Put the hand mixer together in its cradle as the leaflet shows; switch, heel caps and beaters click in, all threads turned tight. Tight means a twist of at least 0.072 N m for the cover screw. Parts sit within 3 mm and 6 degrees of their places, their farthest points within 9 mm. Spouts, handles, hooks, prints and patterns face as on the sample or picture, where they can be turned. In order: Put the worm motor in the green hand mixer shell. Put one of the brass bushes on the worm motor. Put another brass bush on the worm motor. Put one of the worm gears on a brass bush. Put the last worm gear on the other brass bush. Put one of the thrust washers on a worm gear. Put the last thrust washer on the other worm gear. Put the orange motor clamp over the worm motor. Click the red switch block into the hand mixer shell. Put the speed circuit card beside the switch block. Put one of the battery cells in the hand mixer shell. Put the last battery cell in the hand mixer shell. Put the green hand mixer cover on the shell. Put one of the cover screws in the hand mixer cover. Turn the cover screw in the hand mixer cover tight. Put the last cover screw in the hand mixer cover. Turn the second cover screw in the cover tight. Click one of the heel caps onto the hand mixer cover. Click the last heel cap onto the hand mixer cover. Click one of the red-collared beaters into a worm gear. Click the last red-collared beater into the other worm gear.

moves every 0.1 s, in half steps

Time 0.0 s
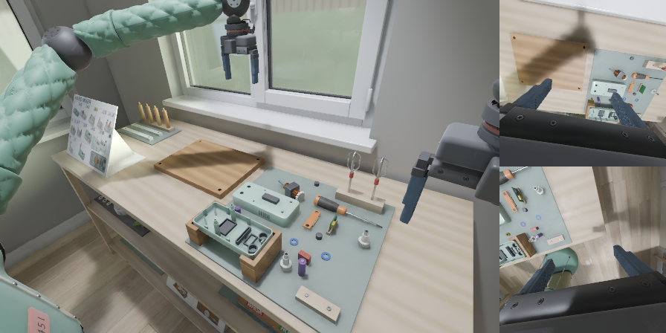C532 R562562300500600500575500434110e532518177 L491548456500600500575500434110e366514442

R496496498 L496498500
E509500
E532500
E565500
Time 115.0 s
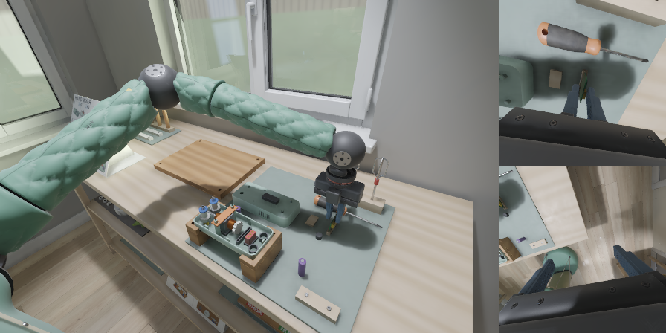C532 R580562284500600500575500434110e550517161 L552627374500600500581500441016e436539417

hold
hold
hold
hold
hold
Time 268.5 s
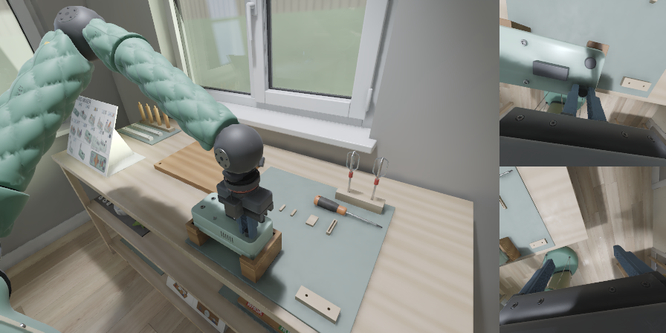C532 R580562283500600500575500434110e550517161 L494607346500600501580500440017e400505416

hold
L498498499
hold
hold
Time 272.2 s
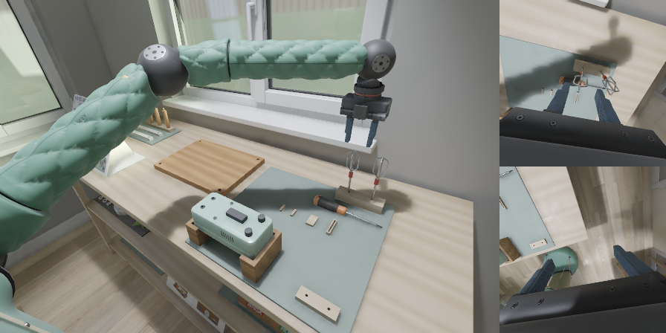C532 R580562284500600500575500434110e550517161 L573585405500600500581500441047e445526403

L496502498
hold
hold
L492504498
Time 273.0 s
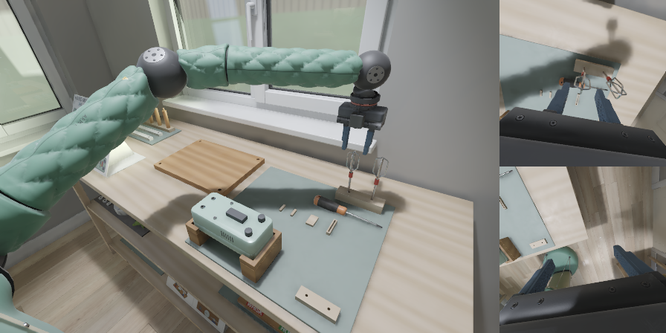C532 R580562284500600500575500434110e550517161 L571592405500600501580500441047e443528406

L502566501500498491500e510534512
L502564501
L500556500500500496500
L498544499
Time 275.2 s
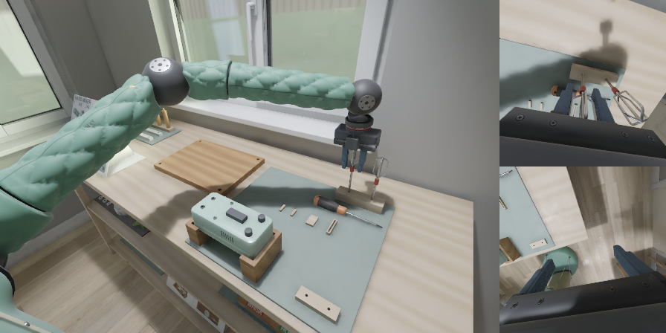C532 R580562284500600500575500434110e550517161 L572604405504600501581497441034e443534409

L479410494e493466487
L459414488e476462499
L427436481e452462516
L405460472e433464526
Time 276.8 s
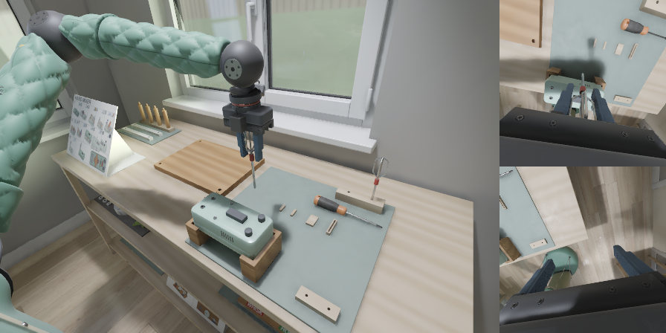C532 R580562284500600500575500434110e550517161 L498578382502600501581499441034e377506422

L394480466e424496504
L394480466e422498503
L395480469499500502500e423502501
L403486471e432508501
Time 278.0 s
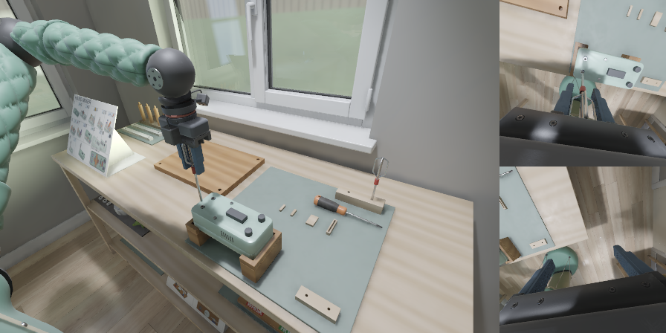C532 R580562284500600500575500434110e550517161 L463578371500600500580500441034e349507423

hold
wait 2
L496502500502500501500
L496504500
L496506500
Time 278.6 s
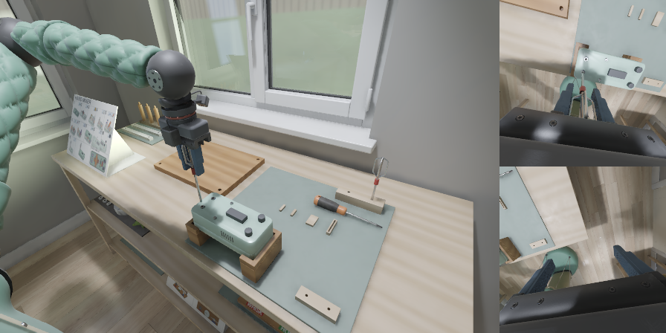C532 R580562284500600500575500434110e550517161 L463579371500600501580501440034e349507423

L496508500
L497510501
L497510501
L498508499
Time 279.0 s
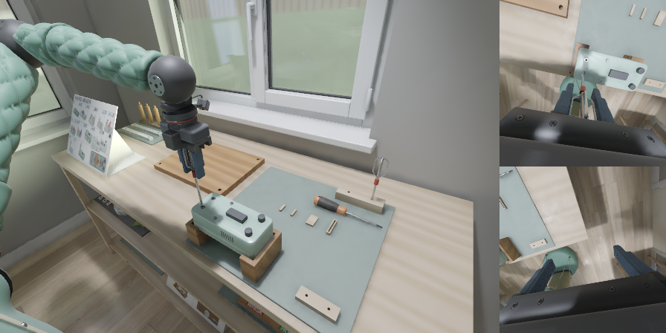C532 R580562284500600500575500434110e550517161 L463581371500600500580501441034e350508423

L496508498
L496508498
L497510501
L497510501
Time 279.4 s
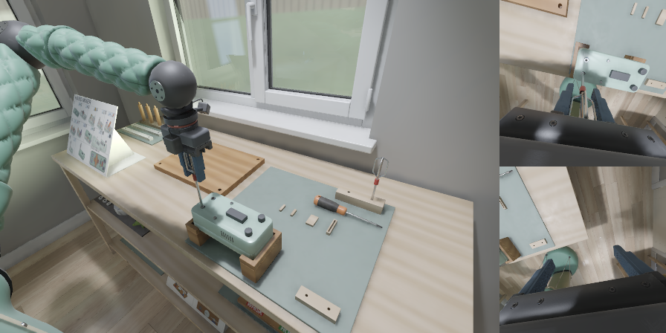C532 R580562284500600500575500434110e550517161 L463583371500600501580501441034e350509424

L497510501e508500502
L496508498
L496508498
L496510500
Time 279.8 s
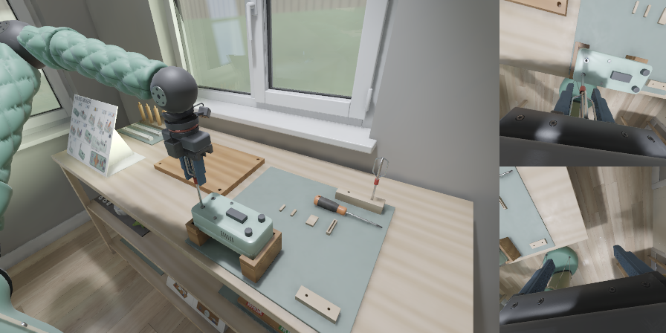C532 R580562284500600500575500434110e550517161 L463586371500600500580501441034e351509424

L497510501
L497508501
L498508499
L498508499
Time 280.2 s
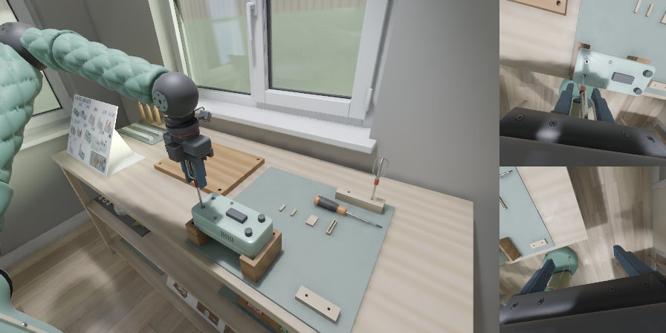C532 R580562284500600500575500434110e550517161 L463588371500600500580501440034e351510425

L498510499
L497510501
L496510500
L496516500
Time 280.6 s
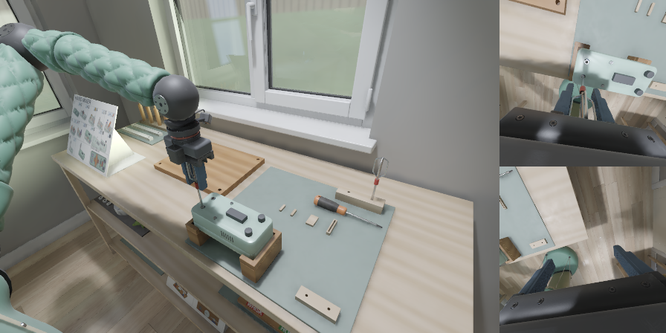C532 R580562283500600500575500434110e550517161 L463589371500600501580501440034e352510425

L497520501
L497524501
L497526501
L497498501
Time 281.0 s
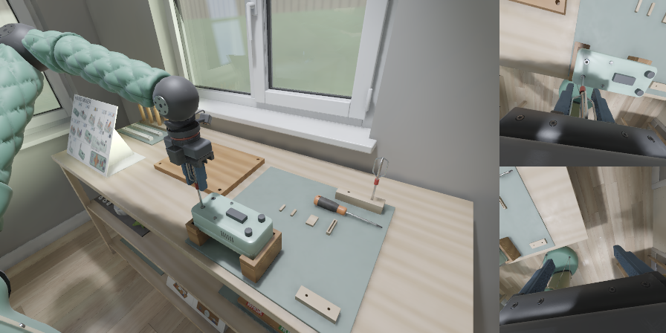C532 R580562283500600500575500434110e550517161 L463590371500600501580501441034e352511425

hold
hold
hold
hold
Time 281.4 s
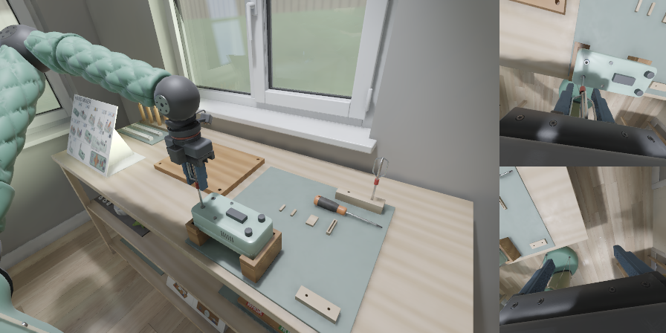C532 R580562284500600500575500434110e550517161 L463590371500600500580500440034e352511426

hold
L496498500500500500510
L496498500500498500508
hold
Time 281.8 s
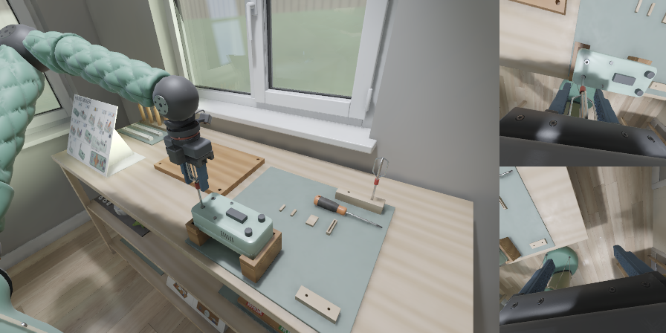C532 R580562284500600500575500434110e550517161 L463590371500600500581500441044e351511425

L498498499500500500500
hold
hold
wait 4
R496488498e504486509 L496490500e508492502
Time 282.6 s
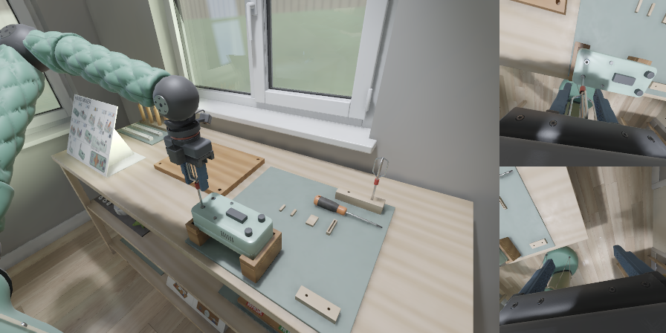C532 R580562284500600500575500434110e550517161 L463590371500600500581500441042e352511425

R496476498e504474509 L496478500e508480502
R496462500e504460509 L498464499e508466502
R496454500e503454511 L498454499e508462502
R497444501e501448512 L498444499e506458501
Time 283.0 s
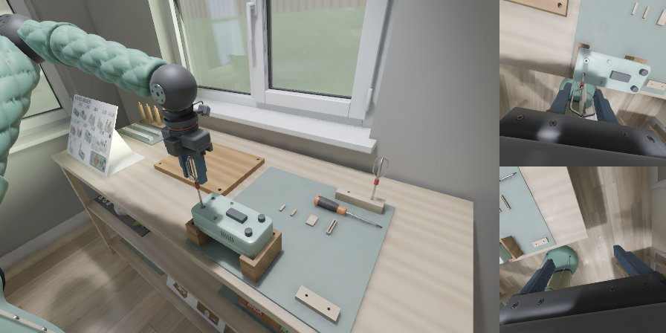C532 R580557284500600500575500434110e550511161 L463584371500600500581500441042e351504425

R498446499e503450511 L496448500e506460501
R496450498e503452511 L496452500e507460504
R498454499e504452509 L497456501e510460503
R497454501e503450511 L498454499e510458503
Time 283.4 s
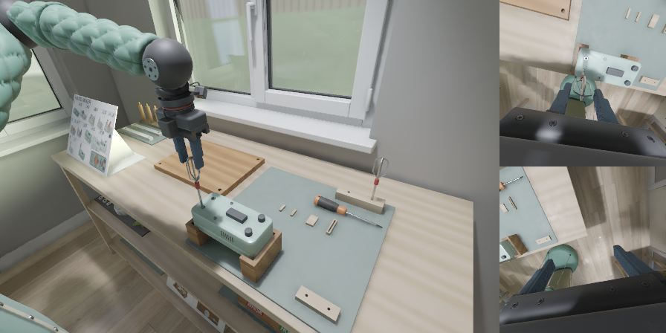C532 R580546284500600500575500434110e550501161 L463574371500600500581500441042e351495425

R496456500e503452511 L496456498e510460503
R496454500e504452509 L496456500e508460502
R496452498e504452509 L497456501e508460502
R496454498e504454509 L497456501e510462503
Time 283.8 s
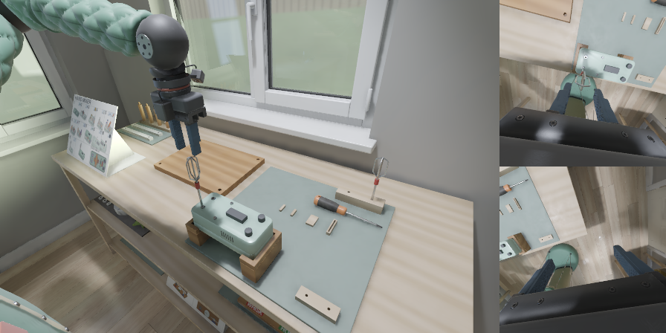C532 R580536284500600500575500434110e550492161 L463564371500600500581500441042e351486425

R498452499e503452511 L498454499e510460503
R497456501e505452512 L496456498e510460503
R496454500e503452511 L496454500e508458502
R496456500e504454509 L496458500e507462504
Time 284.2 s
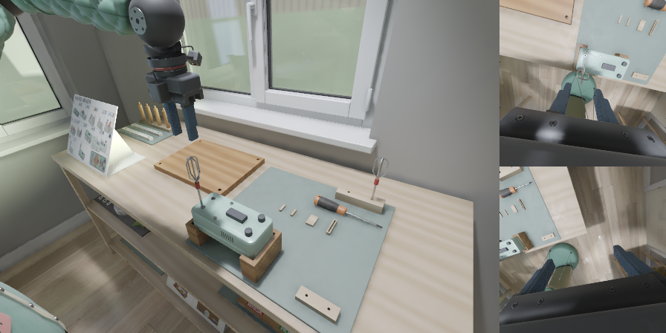C532 R580527284500600500575500434110e550483161 L463554371500600501581500441042e351477425

R496456498e504454509 L497458501e510462503
R496462498e506456510 L498464499e512462504
R496474500e506464510 L498474499e513470505
R496488500 L496488498e511488505
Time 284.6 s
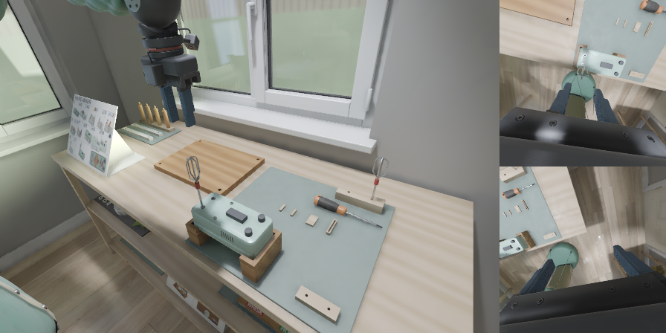C532 R580520284500600500575500434110e550475161 L463547371500600500581500441042e352469425

Le507500504
hold
hold
hold
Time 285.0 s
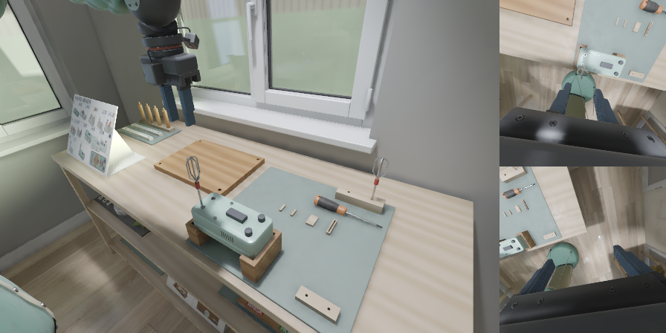C532 R580520284500600500575500434110e550475161 L463547371500600500581500441042e352468425

L505490503500502500506
L520484506500506500500
R498496499 L546492510500514500500
L570506513500520500500
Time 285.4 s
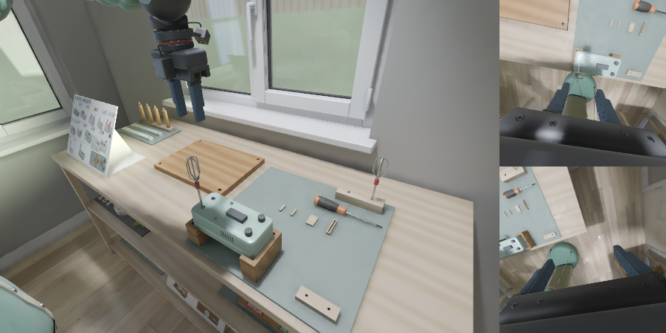C532 R580520283500600500575500434110e550475161 L470546373500600500576500435048e356468426

L588520516500526500500e595510508
L596524518501530498500e600514506
L600526519501534498500e605524506
L598528519501536498500e604534508
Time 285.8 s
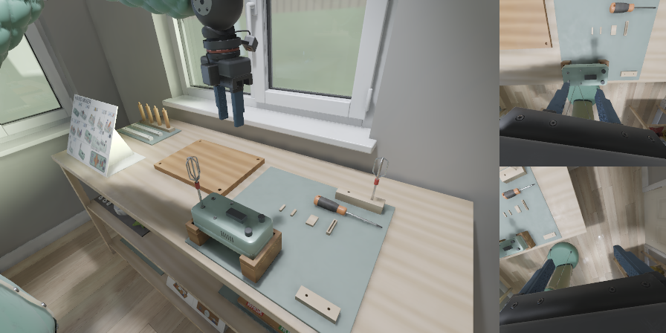C532 R580520284500600500575500434110e550475161 L491552377499600501560501420048e375471427

L600528520501540498500e605538506
L600528520501542498500e605540502
L602528520501544498500e604544499
L600528520500542500500e599546494
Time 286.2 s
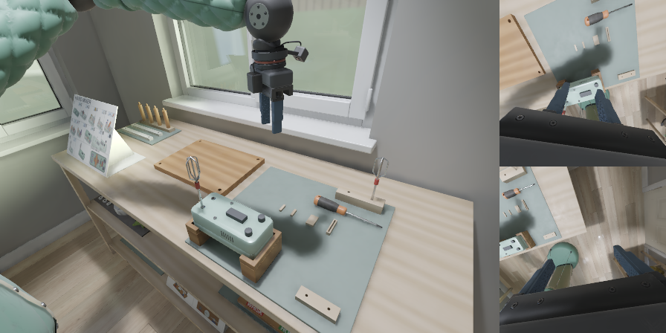C532 R580520284500600500575500434110e550475161 L513558381500600501534501406048e395478427

L600526520501542498500e598548492
L602528520501546498500e599554490
L598526519501546498500e595552485
L597528520501544498500e596552479
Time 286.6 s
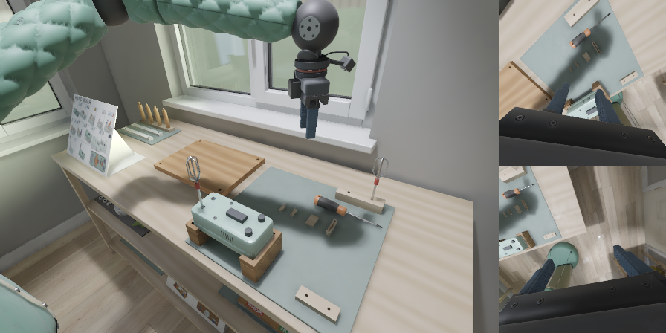C532 R580520284500600500575500434110e550475161 L535565385500600501501501400048e413487425

L602526520501544498500e598554476
L600524519500542500500e596554470
R496496500 L600526520500540500500e596558466
L597528520501538498500e596560461
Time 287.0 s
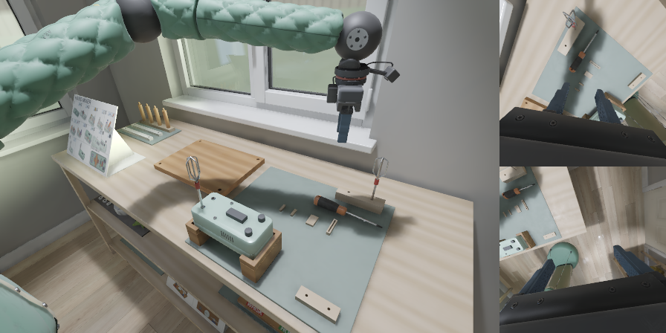C532 R580520284500600500575500434110e550475161 L557571389499600500471500404048e432497420

L597526520501538498500e595558454
L598526519501536498500e597560446
L594526519501532498500e595560441
L588528518501526498500e591560436
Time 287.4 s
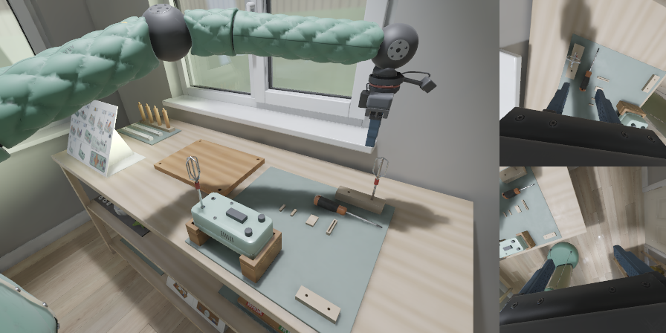C532 R580520284500600500575500434110e550474161 L578578393499600500448499414048e450507410

L571530516501522498500
L546532510501516498500
L521528506
L504520502
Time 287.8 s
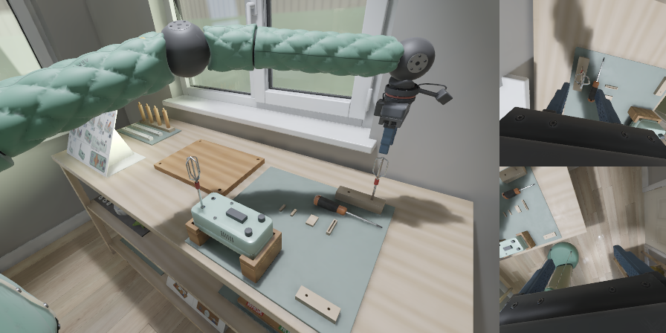C532 R580520284500600500575500434110e550474161 L587585395499600500441500419048e460515403

L495510502
L496502500501500498500
hold
L498498499
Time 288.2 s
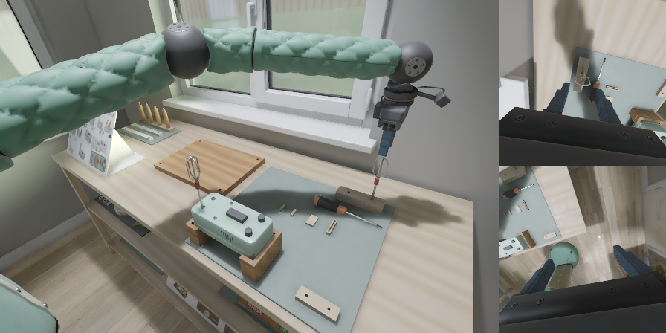C532 R580520284500600500575500434110e550474161 L587586395500600500441500420048e460516403

hold
hold
hold
hold
L496494500
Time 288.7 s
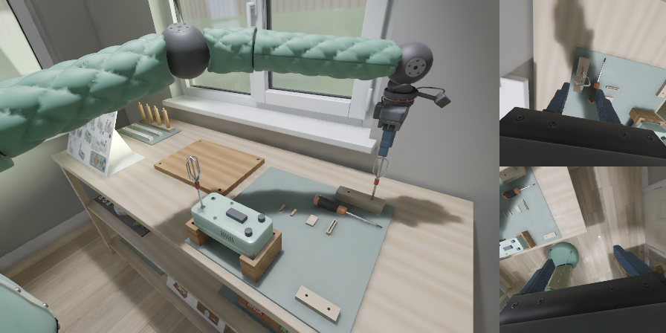C532 R580520284500600500575500434110e550474161 L587586395500600500441500420048e460516403

L496494500
hold
L496496500
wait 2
L496504500
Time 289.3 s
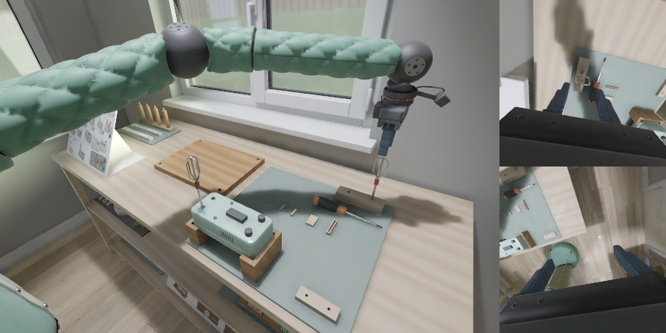C532 R580520284500600500575500434110e550474161 L587586395500600500441500419048e459516404

L496514500
L497532501e519528485
L498544499
L496558498
